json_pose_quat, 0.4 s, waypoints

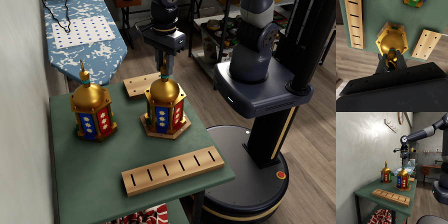R 446 113 220, 0 1 -100, 49 -87 -1, 25. Base. Camera 671 752 683, -25 -68 -68, -94 34 0
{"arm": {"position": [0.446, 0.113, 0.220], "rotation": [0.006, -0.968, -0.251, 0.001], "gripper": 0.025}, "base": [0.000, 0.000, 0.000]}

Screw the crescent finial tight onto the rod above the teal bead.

{"arm": {"position": [0.446, 0.112, 0.220], "rotation": [0.006, -0.970, -0.242, 0.001], "gripper": 0.042}}
